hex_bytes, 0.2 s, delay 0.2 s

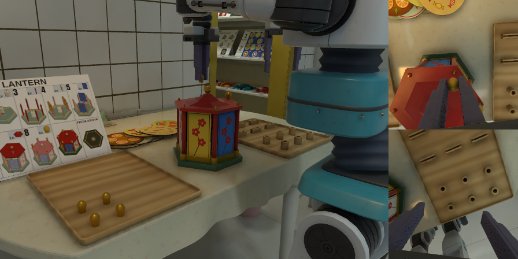R 317 102 1138, 0 100 0, 98 0 19, 100. L 26 127 1087, 0 100 -1, 70 1 72, 20. Base. Camera 391, 0 28 96, 100 -1 0

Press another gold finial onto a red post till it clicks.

80080080080080080038D800800800800800800FFF800800800
